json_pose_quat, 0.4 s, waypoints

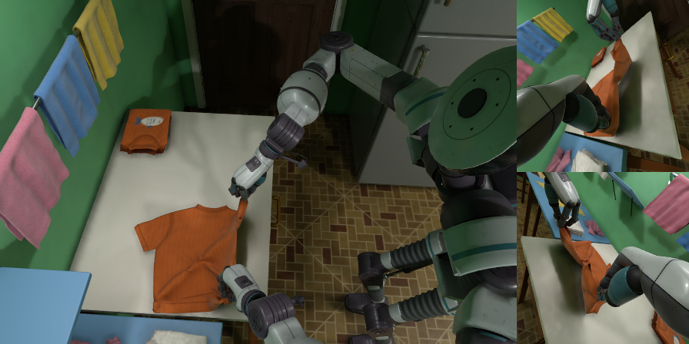R 611 -127 947, 15 0 -99, 79 60 12, 0, tips 19 48 154, 27 62 154, 6 61 155. L 634 170 905, 29 0 -96, -51 85 -16, 0, tips 20 -50 154, 29 -61 154, 5 -63 156. Base. Camera 560 520 1963, 1 -59 -81, -100 -4 1
{"right": {"position": [0.611, -0.127, 0.947], "rotation": [0.069, 0.448, 0.891, 0.032], "gripper": 0.000, "thumb": [0.019, 0.048, 0.154], "index": [0.027, 0.062, 0.154], "middle": [0.006, 0.061, 0.155]}, "left": {"position": [0.634, 0.170, 0.905], "rotation": [0.141, -0.272, 0.951, -0.042], "gripper": 0.000, "thumb": [0.020, -0.050, 0.154], "index": [0.029, -0.061, 0.154], "middle": [0.005, -0.063, 0.156]}, "base": [0.000, 0.000, 0.000]}

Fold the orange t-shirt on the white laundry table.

{"right": {"position": [0.610, -0.147, 0.947], "rotation": [0.050, 0.484, 0.873, 0.029], "thumb": [0.025, 0.078, 0.142], "index": [0.029, 0.042, 0.146], "middle": [0.007, 0.052, 0.150]}, "left": {"position": [0.633, 0.150, 0.901], "rotation": [0.102, -0.406, 0.907, -0.049], "thumb": [0.024, -0.077, 0.143], "index": [0.029, -0.044, 0.147], "middle": [0.007, -0.053, 0.150]}}
